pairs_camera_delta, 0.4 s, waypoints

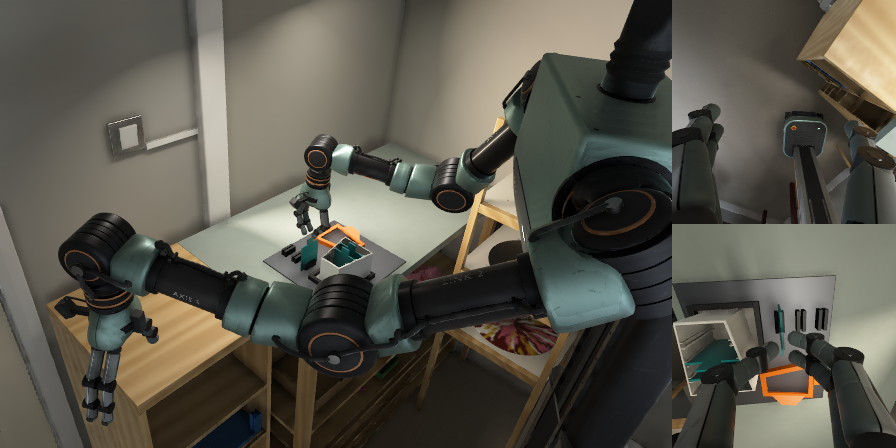R -66 17 1333, -14 79 59, -74 -48 47, 9, tips 0 -14 145, 12 12 146, -12 12 146. L -314 223 763, -8 82 57, 20 -54 82, 126, tips 0 75 145, 12 -74 147, -12 -74 147. Base. Camera 904, 9 -82 -57

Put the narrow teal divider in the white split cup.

R: position x=-2 y=+17 z=+12 rotation rx=+0.1 ry=-0.1 rz=-0.1 grip=+5 thumb thumb_x=+0 thumb_y=-3 thumb_z=+0 index index_x=+0 index_y=+3 index_z=+0 middle middle_x=+0 middle_y=+3 middle_z=+0 | L: position x=+0 y=+0 z=+0 rotation rx=+0.0 ry=+0.0 rz=-0.1 | base forward=+0 left=+0 turn_left=+0.0
